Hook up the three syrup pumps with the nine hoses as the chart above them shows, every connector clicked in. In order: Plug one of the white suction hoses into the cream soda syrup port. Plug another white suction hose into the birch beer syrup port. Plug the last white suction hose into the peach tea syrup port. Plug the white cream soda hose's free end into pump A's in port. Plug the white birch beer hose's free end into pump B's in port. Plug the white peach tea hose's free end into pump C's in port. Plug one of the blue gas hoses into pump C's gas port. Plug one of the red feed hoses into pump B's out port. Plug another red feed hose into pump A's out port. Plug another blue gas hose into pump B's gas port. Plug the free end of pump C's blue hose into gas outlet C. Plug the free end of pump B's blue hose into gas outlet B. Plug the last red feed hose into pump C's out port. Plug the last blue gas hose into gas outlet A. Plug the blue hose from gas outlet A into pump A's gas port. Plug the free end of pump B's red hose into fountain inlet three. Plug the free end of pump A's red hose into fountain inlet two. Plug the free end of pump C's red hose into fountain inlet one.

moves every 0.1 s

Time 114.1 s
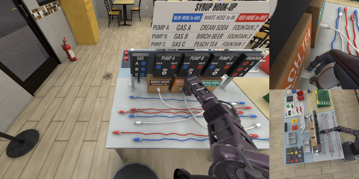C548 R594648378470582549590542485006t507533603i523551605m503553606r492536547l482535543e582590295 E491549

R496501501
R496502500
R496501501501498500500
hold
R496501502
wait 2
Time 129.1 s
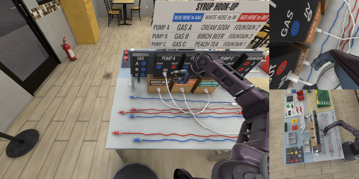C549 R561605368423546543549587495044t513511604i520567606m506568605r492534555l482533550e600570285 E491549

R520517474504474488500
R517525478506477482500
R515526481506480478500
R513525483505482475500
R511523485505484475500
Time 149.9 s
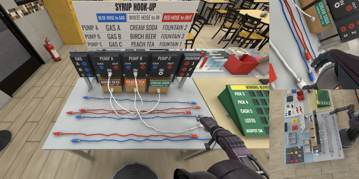C549 R602650311532590528470482594043t513511605i520567605m505567605r492534555l482533550e594599213 E491549

R499502499
hold
hold
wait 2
R499500501
R499500502
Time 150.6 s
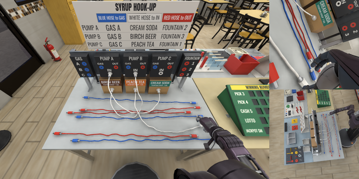C549 R602650311533591527471482594043t513511605i520567605m505567605r492534555l482533550e594599213 E491549

hold
hold
hold
R502507502500499500500t500505500i500495500m501495500
R505516504
R507520506499499500500t500505500i500495500m500495500
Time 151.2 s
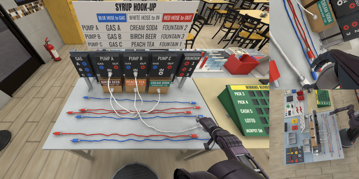C549 R603654312532591528470482594036t513514605i520564605m506563605r492534555l482533550e595599215 E491549

R506518506t500505500i500495500m500495500
R504514504500499500500t499505500i500495500m500495500
R502511503t499505500i500495500m500495500
R501506502t500505500i500495500m500495500
Rt500506499i500495500m500495500
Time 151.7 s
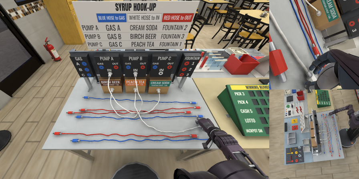C549 R606660314532591528469482593022t511521605i520556605m505556605r492534555l482533550e596600219 E491549

Rt501505500i500495500m500495500
Rt501505500i500495500m500495500
Rt501504500i500495500m500499500
Rt501499500i500495500m500501500
Ri500494500
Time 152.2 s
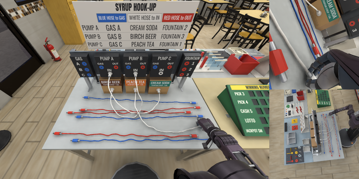C549 R606660314532591528469482593013t511525605i520549606m505552606r492534555l482533550e596600219 E491549

Rt502506499i499498499m500497499
Rt502514497i499496498m500494498r500500498l500500498
R499493500t503520493i498493496m499491496
R499480500t503520493i498491496m499491496r500500497l501500498
R495466503501498500500i498490496m499490496l501501498
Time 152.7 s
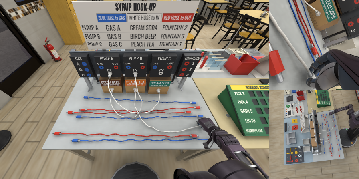C549 R606657314532591528469482593010t512528604i520549605m505552605r492534553l482533548e597599218 E491549

R488456508502495501500r500500498e512483498
R477455516502492502500r500500498l500500498
R466460524502489502500r500500498l500500498
R458466530503487502500
R454469533503485502500r500500498l500500498
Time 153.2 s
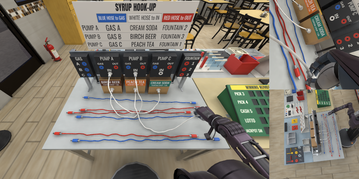C549 R593637323525590535456478587010t512527604i520549605m505551605r492534550l482534545e603593223 E491549

R454470533503482502500
R454471532503480502500
R454472532503478503500r500501499l500501499
R453472534503475503500e517458558
R456473533502474502500e510463556
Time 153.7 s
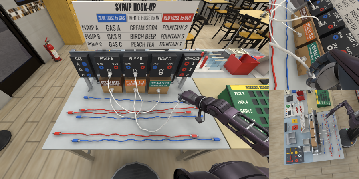C549 R572624338509589545432473568010t512527604i520548605m505551605r492534548l482534543e611580247 E491549

R463475530502475502500e497489545
R465476529503475502500t502518493r500501499e485515539
R464477529503473503500
R465479531503471503500
R472485535502470502500
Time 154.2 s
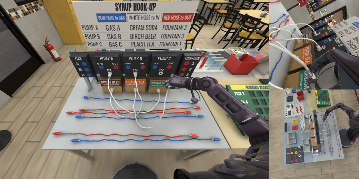C549 R551611355483587546409468526010t511527604i520548605m505551605r492536547l482535543e603585270 E491549

R481492537502472502500
R490496535502480502500e464499549
R496498527502488501500
R499499514
hold
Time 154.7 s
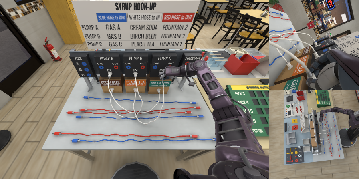C549 R545609370466585540406465495010t511527604i520548605m505551605r492536547l482535543e587586290 E491549

hold
hold
hold
hold
R500499498
Rt501518494r499501499
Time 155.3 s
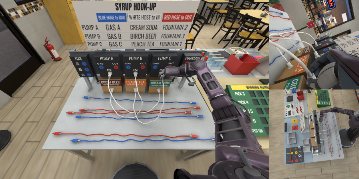C549 R546609370467585541406466496010t511527604i520548605m505551605r492536547l482535543e587586290 E491549

hold
hold
hold
hold
R499500501500502500500
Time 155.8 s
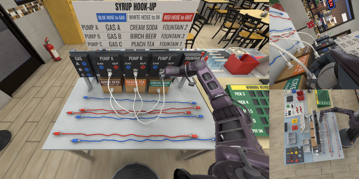C549 R546609370467585541406466496010t510527604i520548605m505551605r491536547l482535543e588586290 E491549

R499500504500505500500
R499500505
R499499504
R499499504
R498499505
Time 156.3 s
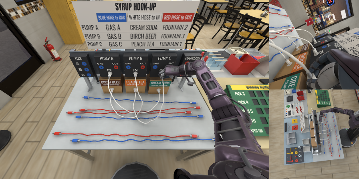C549 R546609372469585542406465500010t510527604i520548605m505551605r491536547l482535543e587586291 E491549

R499499507
R499499507
hold
R499500504
hold
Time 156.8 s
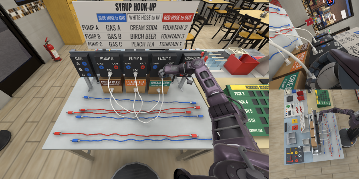C549 R546609374469585542406466500010t512527604i520548605m505551605r491536547l482535543e585586294 E491549

R499500503
hold
hold
hold
hold
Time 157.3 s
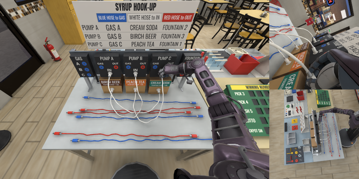C549 R546609375469585542406466500010t511527604i520548605m505551605r491536547l482535543e584586294 E491549

hold
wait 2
R500499503499499500500
R501499504498498500500t503526489i497487495m500487494e497491508
R500499506499497500500t504531485i497485493m499484492e496489510
R501500508500497500500t504531485i497484493e494490509
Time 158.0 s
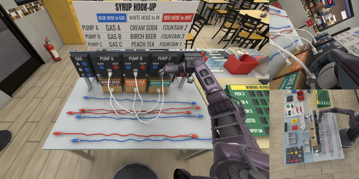C549 R546609375468586540406466498009t512527604i520548605m506551605r491536547l482535543e584583296 E491549

R500500509501498500500i496483492m500484491e494491511
R501501510501498499500t501530485m504484491e493491510
R501502510i492482491m504484491e494492509
R500502511501499500500e493492509
R500503511501499500500t502530485i493484493m503485493e493493509
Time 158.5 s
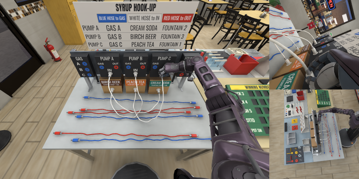C548 R547608378466586539406466493008t515529604i522550606m504551605r491536547l482535543e581580301 E491549

R500503510501498500500e493493508
R500502509e495493507
R500503508501499500500
R500502503500502500500
R498502498499504500500
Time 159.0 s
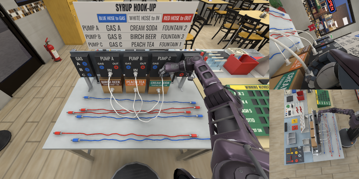C548 R547608379465585539407466490009t517530604i524551606m508552606r491536547l482535543e581578302 E491549

R498502496498505500500
R497501495
hold
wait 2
Rt501516494i497492497m498491496
Rt501500500i501500500m500499500
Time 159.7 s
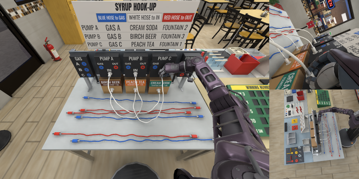C549 R546609376466585540406465495009t514529604i522550606m508552606r491536547l482535543e584580297 E491549

Rt500498500i500502500m500502500
Rt500497500i500504500m501505500
Rt500491499i500511499m500510499r500500501l500500501
Rt500482499i500517499m499516499r501497503l501498502
Rt499486500i498513500m498511500r500499504l501499504
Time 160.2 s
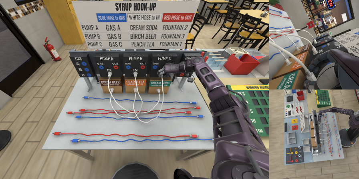C549 R546609376466586539406465495031t514518604i523561605m508562605r491535548l482534544e584580297 E491549

Rt499493500m498505500r500498504l500499503
Ri498501500m498500500r500500505
Rl500500501
Rl501500501
Rr500500502l501500501
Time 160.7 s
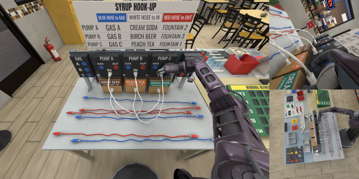C549 R546609376466586539406465495043t513511604i520567605m505567605r492534554l482533547e584580297 E491549

R502493496500501499500l500500501
R506481491499502499500l500500501
R509473486497508496500l500500501
R509472482494516492500l500500501
R508480482493523489500l500500501
